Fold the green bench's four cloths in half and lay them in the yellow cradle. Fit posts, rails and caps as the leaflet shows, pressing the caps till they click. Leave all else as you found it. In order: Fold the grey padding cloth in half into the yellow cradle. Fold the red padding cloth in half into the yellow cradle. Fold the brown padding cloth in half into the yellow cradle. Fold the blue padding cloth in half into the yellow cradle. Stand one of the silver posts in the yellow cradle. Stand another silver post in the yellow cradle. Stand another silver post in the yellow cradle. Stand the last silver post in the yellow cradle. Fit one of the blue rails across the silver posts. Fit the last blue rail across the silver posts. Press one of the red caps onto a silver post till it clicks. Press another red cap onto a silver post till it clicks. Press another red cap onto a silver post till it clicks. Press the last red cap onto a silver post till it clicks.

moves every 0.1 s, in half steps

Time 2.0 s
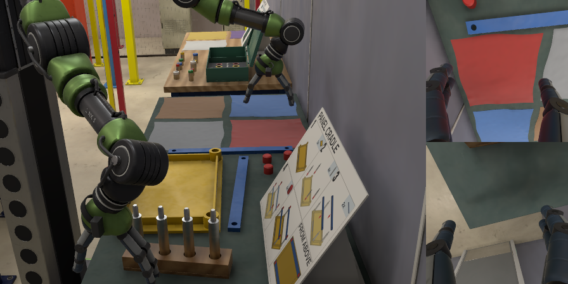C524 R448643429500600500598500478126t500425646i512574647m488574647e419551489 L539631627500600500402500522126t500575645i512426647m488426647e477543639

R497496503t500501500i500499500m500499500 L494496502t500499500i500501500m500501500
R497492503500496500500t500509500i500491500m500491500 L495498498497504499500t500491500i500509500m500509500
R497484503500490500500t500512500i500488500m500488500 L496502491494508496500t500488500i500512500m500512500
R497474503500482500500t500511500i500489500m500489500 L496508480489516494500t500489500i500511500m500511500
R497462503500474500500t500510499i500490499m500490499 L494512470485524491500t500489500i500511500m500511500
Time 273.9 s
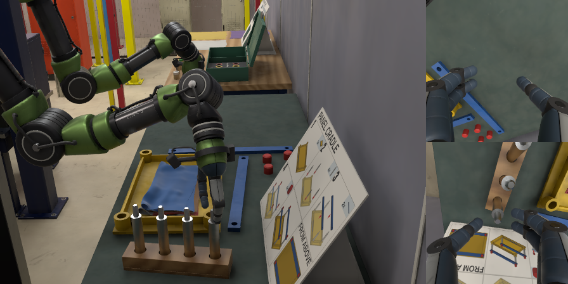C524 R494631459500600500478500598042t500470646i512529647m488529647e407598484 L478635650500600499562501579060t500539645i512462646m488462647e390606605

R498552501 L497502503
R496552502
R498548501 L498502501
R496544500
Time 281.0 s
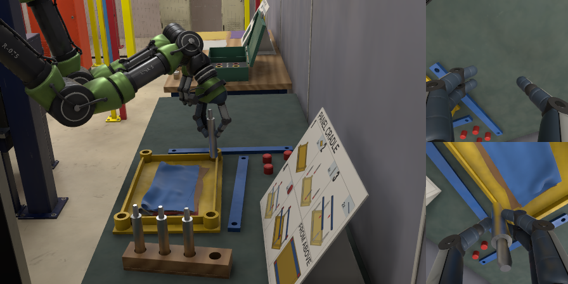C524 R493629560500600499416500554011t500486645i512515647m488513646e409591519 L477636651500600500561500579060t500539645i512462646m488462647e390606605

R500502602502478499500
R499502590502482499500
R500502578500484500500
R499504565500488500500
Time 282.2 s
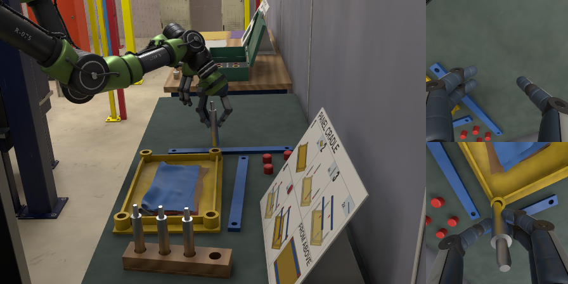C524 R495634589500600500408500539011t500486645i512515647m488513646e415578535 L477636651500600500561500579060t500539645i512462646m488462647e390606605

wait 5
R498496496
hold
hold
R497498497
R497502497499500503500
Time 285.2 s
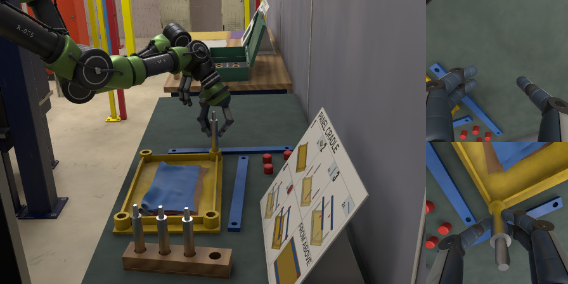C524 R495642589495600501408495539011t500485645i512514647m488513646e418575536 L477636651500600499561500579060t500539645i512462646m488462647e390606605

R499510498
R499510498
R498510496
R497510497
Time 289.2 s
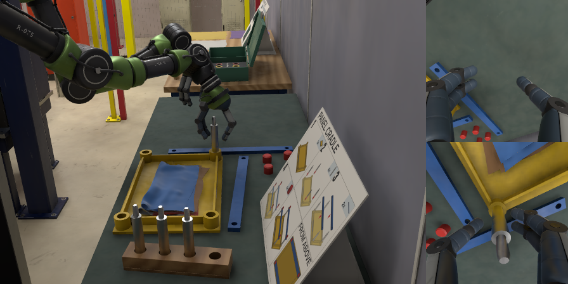C524 R495643588496600501408496539042t500470645i512529647m488529647e418575536 L477636651500600499561501579060t500539645i512462646m488462647e390606605

R497440499
R497434499
R497430497
R497430497
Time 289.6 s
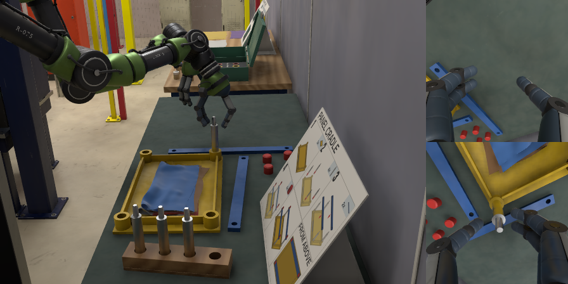C524 R495633589496600501408496539042t500470645i512529647m488529647e417576536 L477636651500600499561501579060t500539645i512462646m488462647e390606605

R498436496
R499446498
R499466498
R497482497
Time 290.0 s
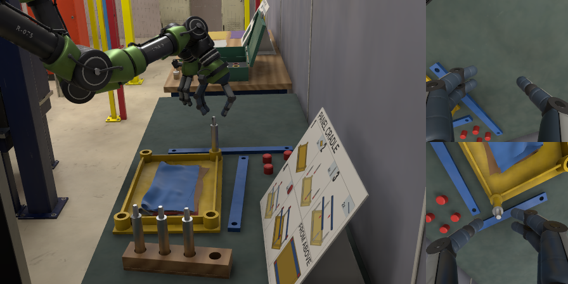C524 R495625589496600501408496539042t500470645i512529647m488529647e417575536 L477636651500600499561500579060t500539645i512462646m488462647e390606605

hold
hold
hold
R495498489
R491496480499504498500
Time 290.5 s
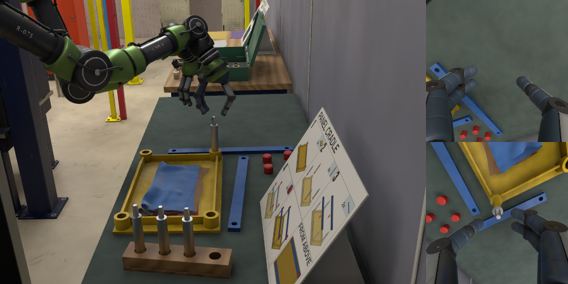C524 R495624588496600501408496539042t500470645i512529647m488529647e417576536 L477636651500600499561500579060t500539645i512462646m488462647e390606605

R487496464499508498500
R482494453498510496500
R479492439498512496500
R475492430498514494500
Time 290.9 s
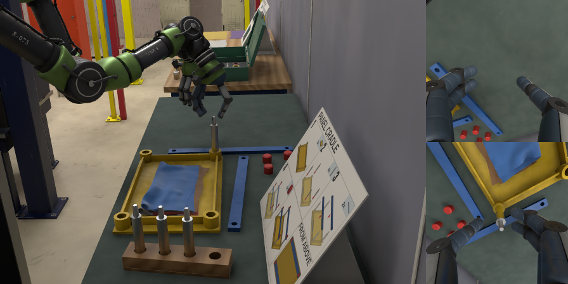C524 R492623580498600500410498544042t500470645i512529647m488529647e414581532 L477636651500600499561501579060t500539645i512462646m488462647e390606605

R472492423498516496500
R471494421498518496500
R471496417499518498500
R470498413499520498500
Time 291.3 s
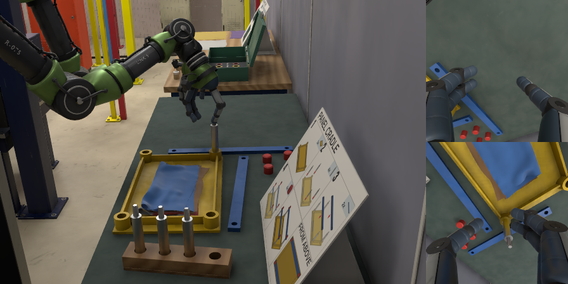C524 R488622567500600500415500553042t500470645i512529647m488529647e409589524 L477636651500600499561501579060t500539645i512462646m488462647e390606605

R467498406498520501500
R464498400498522501500
R463498392498524501500
R461500386500526500500
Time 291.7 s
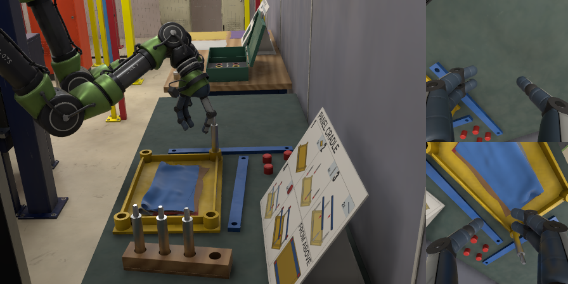C524 R482622550500600500423500564042t500470645i512529647m488529647e403595515 L477636651500600499561501579060t500539645i512462646m488462647e390606605

R458500381500528500500
R457500377498528501500
R456500375498528501500
R457500373498528501500
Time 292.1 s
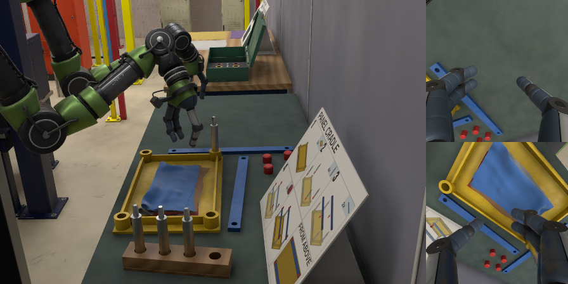C524 R475622530500600500434500575042t500470645i512529647m488529647e395601505 L477635651500600499561501579060t500539645i512462646m488462647e390606605

R457500373498528501500
R455500373498528501500
R457500377498528501500
R457500382500526500500
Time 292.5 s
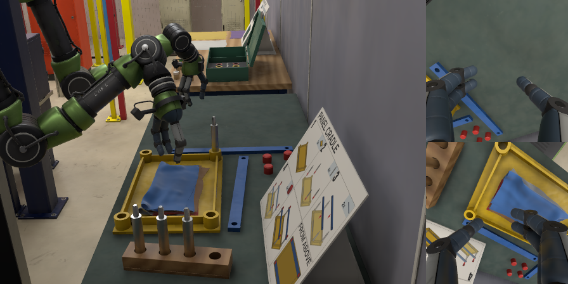C524 R468623509500600500447500585042t500470645i512529647m488529647e387605497 L477635651500600499561501579060t500539645i512462646m488462647e390606605

R460500391500524500500
R463500396500522500500
R467500406498520501500
R468502414498518501500
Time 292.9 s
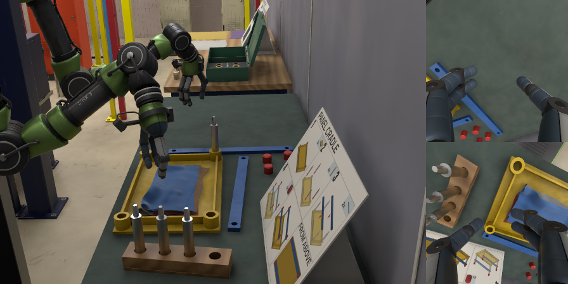C524 R462623492500600500459500591042t500470645i512529647m488529647e380607491 L477635651500600499561500579060t500539645i512462646m488462647e390606605

R470502419498516501500
R471502421498514501500
R472502423498514501500
R471502426500512500500
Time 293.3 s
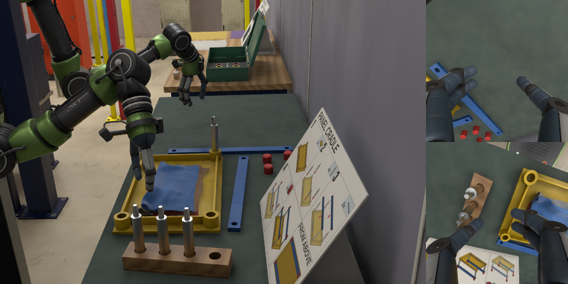C524 R457623479500600500467500594042t500470645i512529647m488529647e376607489 L477635651500600500561500579060t500539645i512462646m488462647e390606605

R474502433500512500500
R477504440500512500500
R482504451498510501500
R486504461497508499500
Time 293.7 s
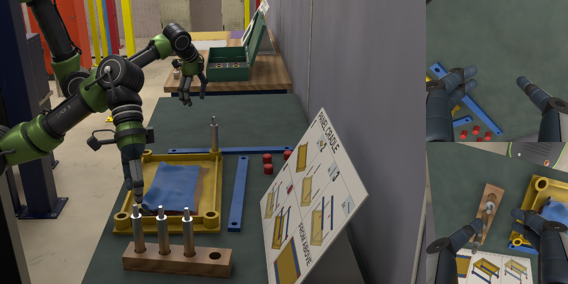C524 R454624469499600500473500596042t500470645i512529647m488529647e373608487 L477635650500600500561500579060t500539645i512462646m488462647e390606605

R491506473497508499500
R494510481500508500500
R495514489500506500500
R496518491500506500500
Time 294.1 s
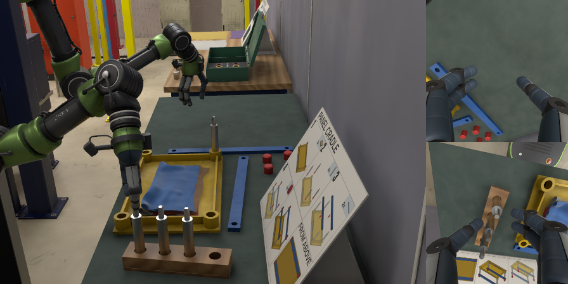C524 R453626466500600500477500597042t500470645i512529647m488529647e372608487 L477635650500600500561500579060t500539645i512462646m488462647e390606605

R498522494
R498530496
R499540498
R497548499
